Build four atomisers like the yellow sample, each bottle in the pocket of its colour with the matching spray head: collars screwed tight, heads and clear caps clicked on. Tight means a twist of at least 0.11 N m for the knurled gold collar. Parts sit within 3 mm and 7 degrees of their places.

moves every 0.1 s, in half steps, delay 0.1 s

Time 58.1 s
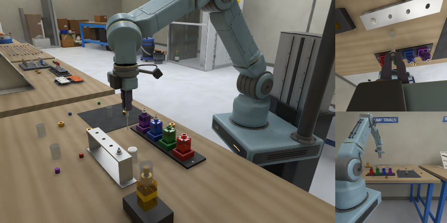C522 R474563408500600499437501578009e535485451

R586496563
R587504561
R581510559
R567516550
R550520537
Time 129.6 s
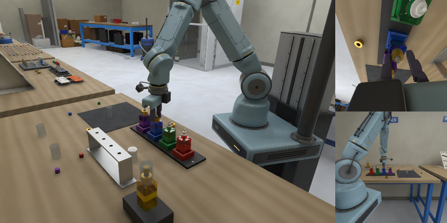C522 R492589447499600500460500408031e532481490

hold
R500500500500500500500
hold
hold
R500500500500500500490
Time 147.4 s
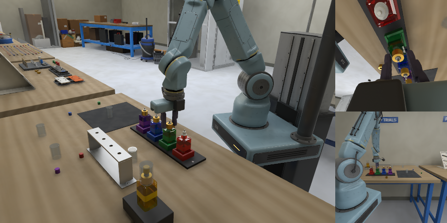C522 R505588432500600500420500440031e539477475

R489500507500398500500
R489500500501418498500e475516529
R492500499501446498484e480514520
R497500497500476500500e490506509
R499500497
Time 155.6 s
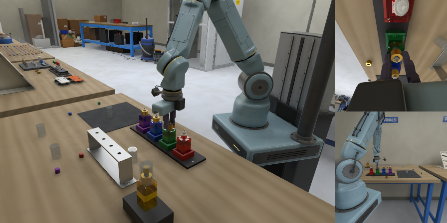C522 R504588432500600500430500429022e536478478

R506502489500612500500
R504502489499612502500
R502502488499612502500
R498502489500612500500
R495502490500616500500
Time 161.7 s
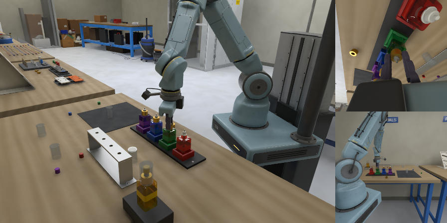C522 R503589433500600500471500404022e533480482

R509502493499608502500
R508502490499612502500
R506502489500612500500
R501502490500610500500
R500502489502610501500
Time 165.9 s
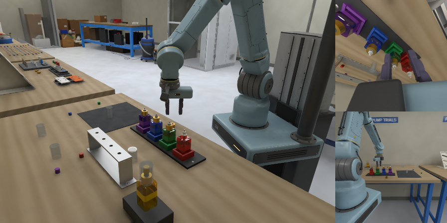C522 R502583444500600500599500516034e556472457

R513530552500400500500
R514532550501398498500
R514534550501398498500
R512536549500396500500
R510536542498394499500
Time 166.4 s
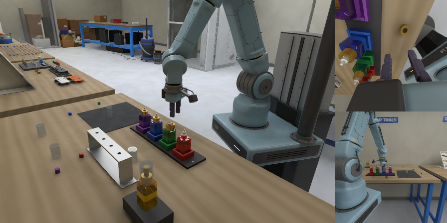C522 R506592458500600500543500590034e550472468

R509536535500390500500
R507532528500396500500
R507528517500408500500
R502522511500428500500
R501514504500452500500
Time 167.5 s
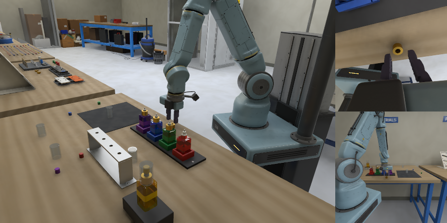C522 R508602467500600500436500577034e539477479

R497522501
R497524501
R499518502
R499514502
R500510500
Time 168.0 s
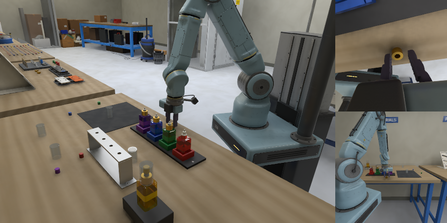C522 R508607467500600500437500577034e534479478

R500504500
R500502500
R500500500500500500481
R500500500
hold
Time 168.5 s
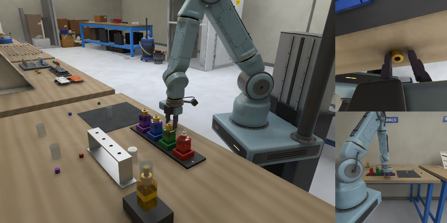C522 R507608467500600500437500577034e533480477

hold
hold
hold
hold
R500500500500500500490
hold
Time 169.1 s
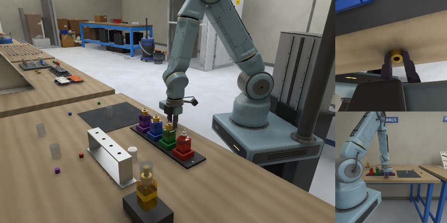C522 R507608467500600500437500577022e533480477

hold
hold
hold
R498486499
R499468496500494500500
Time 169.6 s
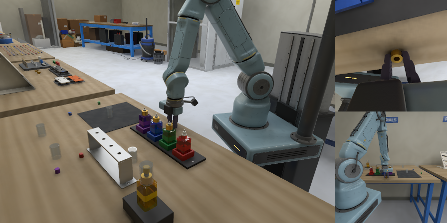C522 R508608467500600500437500577022e533480477

R504446478500474500500
R507434458500448500500
R506430441500420500500
R508436431500402500500
R509440420501392498500
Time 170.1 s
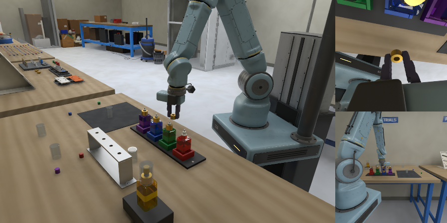C522 R509592457500600500408500540022e545473480

R511444415501388498500
R510450412500388500500
R511456410498388499500e492504499
R511466410499388497500
R509476414501390498500
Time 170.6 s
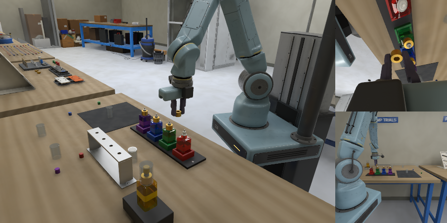C522 R512578433500600500421500439022e550471480

R510494425500394500500
R508510443498402499500
R503518469499426497500
R500516487500454500500
R501510496500478500500
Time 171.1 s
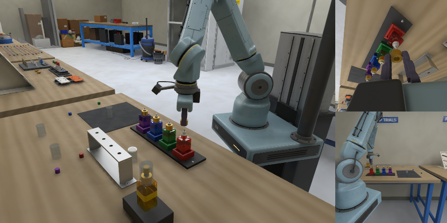C522 R514578418500600500494500400022e539476477

R500504500500492500500
hold
hold
hold
R502512501
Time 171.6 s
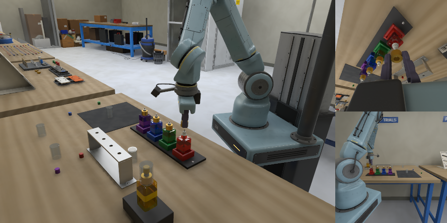C522 R514579417500600500501500400022e538477477

R504522501
R502528501
R500526500
R500522500
R500518500
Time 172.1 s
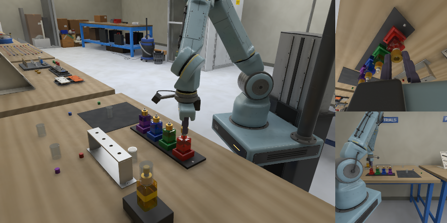C522 R514585418500600500501500400022e535479475

R500512500
R500510500
R500508500
R500506500
hold
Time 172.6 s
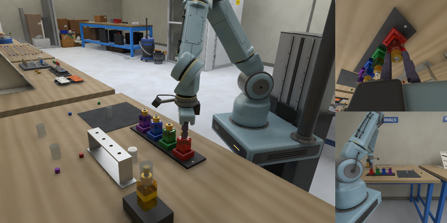C522 R514588418500600500501500400022e533481474

hold
R504502499500540500500
R509502499500580500500
R510502497500600500500
R510502497500608500500
R508502494500612500500
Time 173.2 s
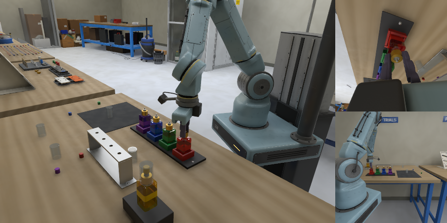C522 R515588417500600500453500412022e537479471

R507502492500612500500
R505502491500612500500
R501502490502612501500
R500502489502614501500
R498502489500618500500
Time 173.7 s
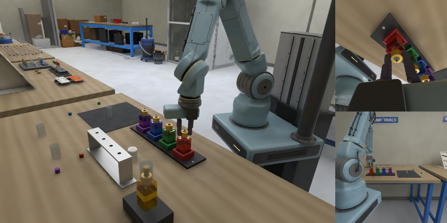C522 R517588415500600500400500497022e544476462

R497502490500618500500
R494502492500618500500
R491502495502616501500
R491502497502618501500
R490502499500620500500
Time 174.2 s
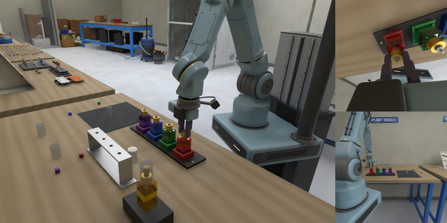C522 R515588413500600500453500588022e550476455

R489502500500618500500
R490502503503616499500
R492502506503618499500
R493502508500618500500
R494502511500618500500
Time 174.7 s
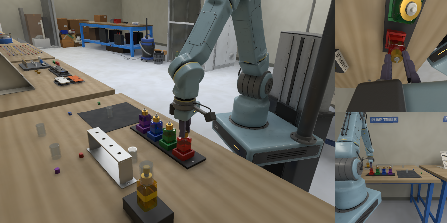C522 R512588413500600500559500581022e554476448

R498502512503616499500
R500502513503616499500e517504481
R502502511500602500500e516502485
R504502508500576500510e514502486
R502502505503546499509
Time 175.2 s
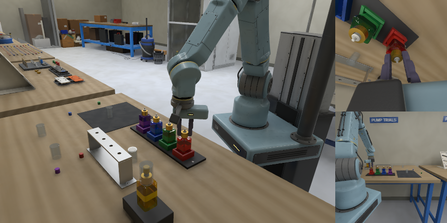C522 R511588415500600499599500487022e560477443

hold
R500500500500502500500
hold
R497500497500472500500
R492500493500432500500
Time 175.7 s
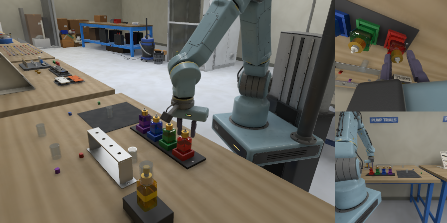C522 R512588416500600500594500467031e561477441

R493500489498404499500
R500500487498390499500
R505500487500384500500
R507498487500384500500
R510498491501384498500
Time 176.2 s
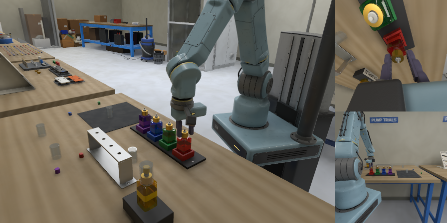C522 R511589413500600500585500552031e556477446

R513500492501382498500
R515500495500384500500
R513500498500382500500
R514500503500382500500
R513502505501384498500
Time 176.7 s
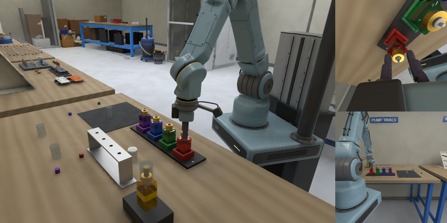C522 R515588411500600500491500600031e551476452

R512500508501384498500
R511500510500384500500
R509500512500382500500
R505500515500382500500e475502536
R501500515501384498500e472504537
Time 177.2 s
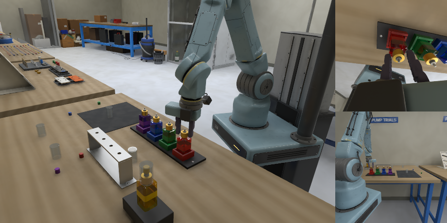C522 R518588414500600500407500536031e547476459

R499500515501388498500
R495500513501388498500
R492500512498388499500
R490500511498390499500
R489500507500392500500
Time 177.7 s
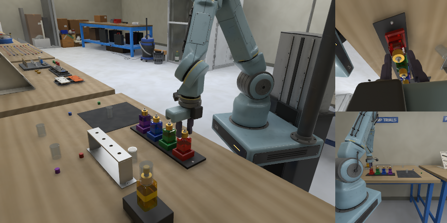C522 R517588417500600500425500434031e539477468

R488500504501402498500
R490500499501420498500
R493500495500444500484
R497502497500472500500
hold
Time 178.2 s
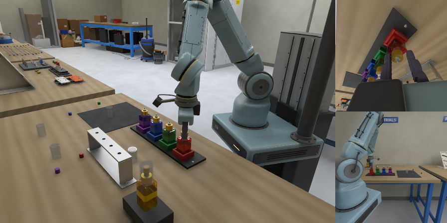C522 R514588418500600500497500400028e533481474

hold
hold
hold
R500500500500500500490
hold
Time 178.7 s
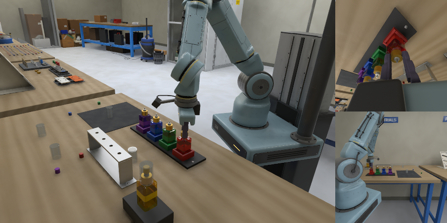C522 R514588418500600500501500400022e532481474

hold
hold
hold
R504502499500540500500
R507502498500582500500
R510502497500600500500
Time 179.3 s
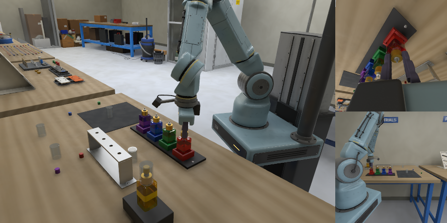C522 R515588418500600500489500401022e533480473

R508502494500608500500
R509502493500612500500
R507502492502612501500
R505502491502612501500
R503502491499612502500
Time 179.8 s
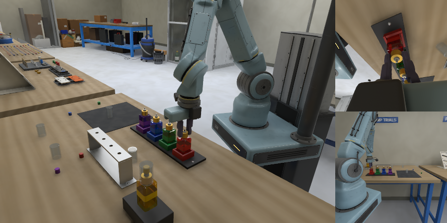C522 R517588416500600500410500457022e541477466

R500502489499614502500
R498502489500616500500
R495502490502616501500
R494502492502618501500
R491502495500616500500
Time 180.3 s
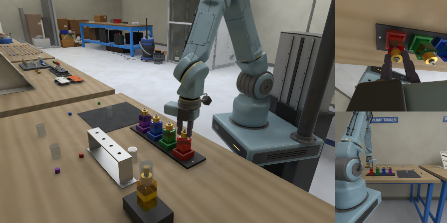C522 R516588413500600500420500560022e547476457

R491502497500618500500
R490502499502618501500
R489502500502616501500
R490502503500616500500
R492502506500618500500
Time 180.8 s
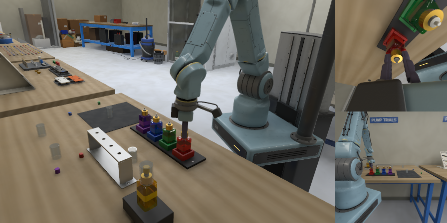C522 R514588412500600500519500598022e552476450

R493502508501618498500
R494502511501616498500
R496502511502618501500e517502483
R499502510502616501500
R500502511500600500500
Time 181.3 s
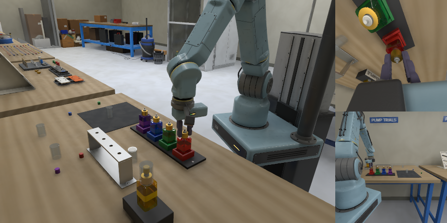C522 R511589414500600500597500525022e557477444

R501502509500576500510
R502502505500546500509
hold
R500500500
hold
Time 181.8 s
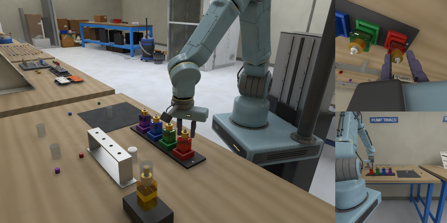C522 R512589416500600500594500466031e560477441

R497500497500472500500
R492498493500432500500
R493498489500404500500
R500500487501390498500
R505500487501384498500
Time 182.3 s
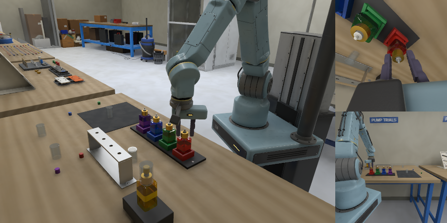C522 R511589415500600500600500510031e558477444

R507500487500382500500
R510500489498382499500
R513500492500384500500
R514500497500382500500
R515500499501382498500
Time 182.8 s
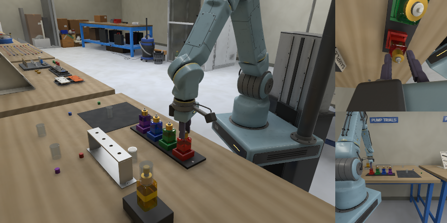C522 R513589412500600500535500594031e553477449

R512500502501384498500
R513500505500382500500
R514500507500382500500
R511500510500384500500
R506500513501384498500
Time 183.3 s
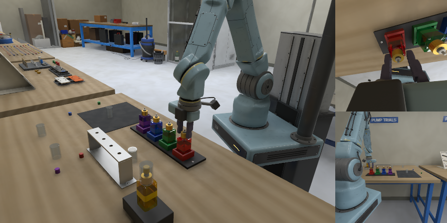C522 R517589412500600500431500572031e548476456

R503500514501384498500
R502500513500384500500
R499500515500388500500e472506537
R495500513501390498500e469508538
R492500512501390498500
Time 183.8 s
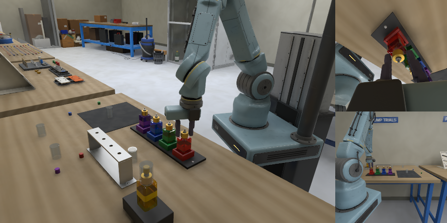C522 R518589416500600500404500471031e542477465

R490500509501390498500
R488500509498392499500
R488502504498400499500
R490500499500418500500
R493500495501442498484
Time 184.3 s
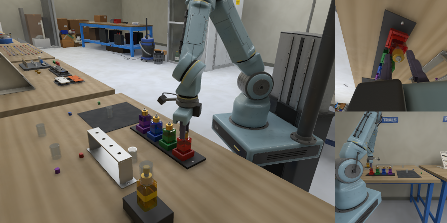C522 R515589419500600500474500403031e535480473

R496500499501472498500
hold
hold
hold
hold
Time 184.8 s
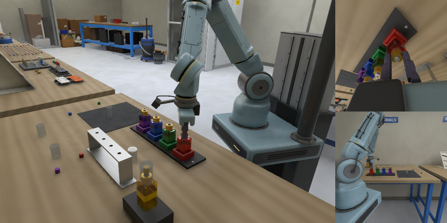C522 R514589418500600500501500400023e532481474

R500500500500500500490
hold
hold
hold
hold
R504500499500540500500
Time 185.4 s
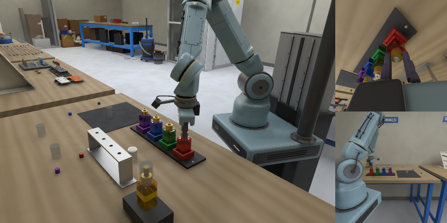C522 R514589418500600500501500400022e532481474

R509502499499582502500
R510502495499600502500
R511502493500608500500
R509502493500610500500
R507502492500612500500
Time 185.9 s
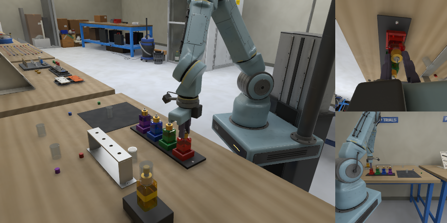C522 R516589417500600500436500423022e538479469

R503502491502612501500
R502502488502612501500
R500502489501614503500
R498502489499614502500
R495502490500616500500
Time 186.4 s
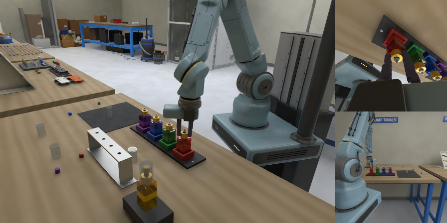C522 R517589415500600500402500520022e545476461

R493502491500616500500
R492502493502618501500
R491502497502618501500
R490502499502618501500
R489502500502616501500
